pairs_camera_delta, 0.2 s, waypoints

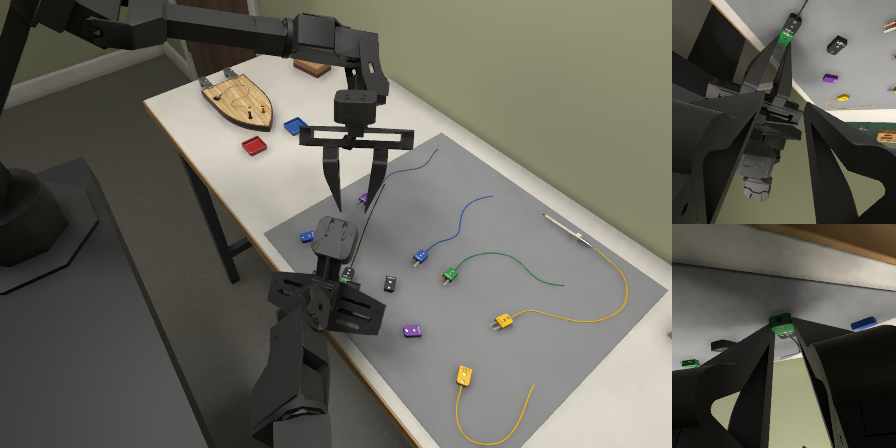R 9 92 633, 24 -10 96, -94 -25 21, 15. L 24 -27 585, -4 99 15, 100 5 -7, 32. Camera 569, -1 -63 -78

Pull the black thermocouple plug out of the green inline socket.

R: position x=+0 y=+1 z=+0 rotation rx=-0.2 ry=-0.1 rz=-0.1 grip=-10 | L: position x=+0 y=+0 z=+0 rotation rx=+0.0 ry=-0.1 rz=+0.0 grip=+1
